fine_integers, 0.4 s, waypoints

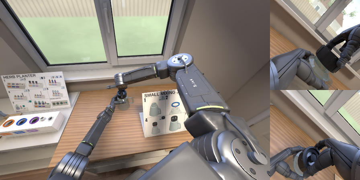R 600 -195 959, -2 1 -100, 92 -39 -2, 69, tips 13 -3 105, 21 78 105, 5 78 105, -8 35 48, -18 34 43. L 602 -193 894, 1 -100 -7, -100 -1 -1, 81, tips 13 10 103, 18 -82 105, 3 -85 106, -10 -86 103, -23 -88 86. Base. Head -29 43. Camera 126 -43 1433, 64 -36 -68, -49 -87 0
59981,-19506,95898,-26022,-17226,165,6858,1258,-312,10536,2054,7805,10529,543,7807,10481,-835,3480,4832,-1792,3402,4326,60153,-19283,89372,12632,-12578,11874,8060,1278,1018,10300,1810,-8246,10532,318,-8464,10592,-973,-8631,10274,-2316,-8768,8585,0,0,0,-5129,7419

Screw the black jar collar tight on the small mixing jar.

59998,-19422,95847,-31176,-3708,83,5345,1397,608,10736,1944,6878,10600,542,7052,10421,-848,3494,4821,-1762,3409,4309,60226,-19271,89327,12646,-12532,11838,6596,1038,-2455,10391,1679,-5881,10628,277,-6867,10587,-976,-7722,10363,-2362,-8633,8700,-6,3,1,-5102,7413
